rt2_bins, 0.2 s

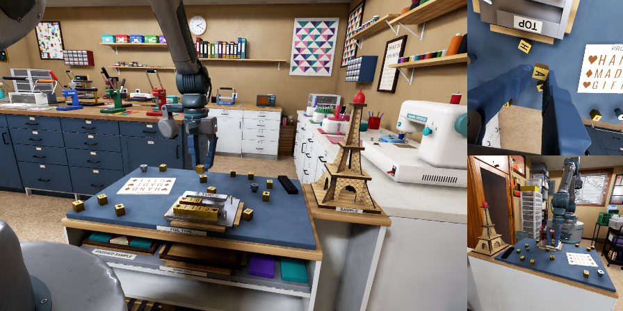R 610 94 90, 2 -4 -100, -13 99 -5, 21. Base. Camera 11 -259 340, 89 35 -30, 38 -92 3

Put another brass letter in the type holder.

0 107 108 128 125 128 55 200 128 128 128
